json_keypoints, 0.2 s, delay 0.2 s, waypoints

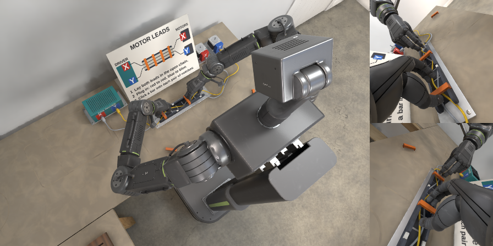R 385 -55 69, -3 2 -100, 7 100 2, 34, tips 12 16 105, 20 63 106, 5 62 106, -8 34 50, -18 34 45. L 392 121 64, 0 -3 -100, -4 100 -3, 35, tips 12 -16 105, 20 -63 105, 5 -63 105, -8 -35 50, -18 -33 46. Base. Camera 11 350 1133, 25 -25 -94, -58 -81 6
{"right": {"points": [388.2, -56.9, 188.7, 382.7, -81.8, 68.4, 386.5, -27.8, 69.2], "thumb": [12.4, 15.8, 104.9], "index": [19.7, 63.0, 105.8], "middle": [5.2, 62.2, 105.5], "ring": [-8.4, 34.4, 50.0], "little": [-18.3, 33.9, 45.2]}, "left": {"points": [392.1, 124.5, 184.0, 390.5, 148.5, 63.2, 392.7, 93.7, 64.8], "thumb": [12.1, -15.9, 104.5], "index": [19.9, -63.5, 105.2], "middle": [4.9, -63.5, 104.9], "ring": [-8.1, -34.8, 50.2], "little": [-18.5, -33.3, 45.8]}, "base": [0.0, 0.0, 0.000]}

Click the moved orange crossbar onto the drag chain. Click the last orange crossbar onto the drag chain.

{"right": {"points": [335.2, -176.3, 191.1, 319.1, -200.8, 71.1, 333.4, -143.3, 72.0], "thumb": [12.4, 13.1, 104.9], "index": [19.7, 66.2, 105.9], "middle": [5.2, 64.2, 105.4], "ring": [-8.4, 34.2, 53.8], "little": [-17.4, 33.0, 47.3]}, "left": {"points": [331.5, 145.8, 189.3, 320.7, 171.6, 68.9, 340.8, 115.9, 69.7], "thumb": [12.2, -13.3, 104.5], "index": [19.9, -65.7, 105.1], "middle": [4.9, -64.8, 104.9], "ring": [-8.1, -33.9, 53.2], "little": [-17.4, -32.5, 49.2]}, "base": [0.2, -0.1, -0.001]}
